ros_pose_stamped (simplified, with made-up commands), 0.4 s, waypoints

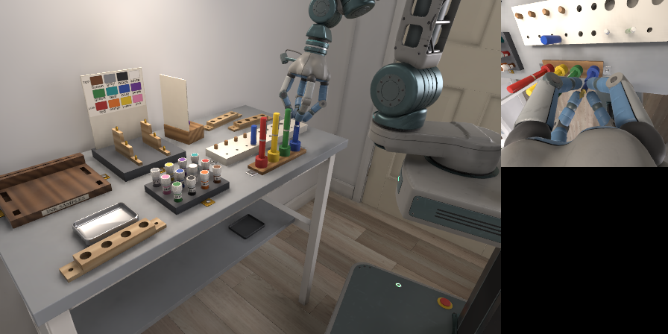R 461 47 116, 6 26 -96, -87 -45 -18, 19, tips 0 -19 157, 19 0 157, 0 19 157, -19 0 157. Base. Camera 173 850 408, 41 -77 -48, -87 -49 4
pose: {position: {x: 0.4606, y: 0.0468, z: 0.1159}, orientation: {x: -0.852, y: 0.507, z: 0.039, w: 0.127}}
gripper: {position: 0.0186}
thumb: {thumb_x: 0.0000, thumb_y: -0.0191, thumb_z: 0.1570}
index: {index_x: 0.0187, index_y: 0.0000, index_z: 0.1571}
middle: {middle_x: 0.0000, middle_y: 0.0186, middle_z: 0.1572}
ring: {ring_x: -0.0186, ring_y: 0.0000, ring_z: 0.1574}
base: {forward: 0.0000, left: 0.0000, turn_left: 0.000}

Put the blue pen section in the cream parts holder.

pose: {position: {x: 0.4607, y: 0.0468, z: 0.1160}, orientation: {x: -0.857, y: 0.498, z: 0.039, w: 0.126}}
gripper: {position: 0.0108}
thumb: {thumb_x: 0.0000, thumb_y: -0.0151, thumb_z: 0.1570}
index: {index_x: 0.0147, index_y: 0.0000, index_z: 0.1571}
middle: {middle_x: 0.0000, middle_y: 0.0146, middle_z: 0.1572}
ring: {ring_x: -0.0136, ring_y: 0.0000, ring_z: 0.1574}
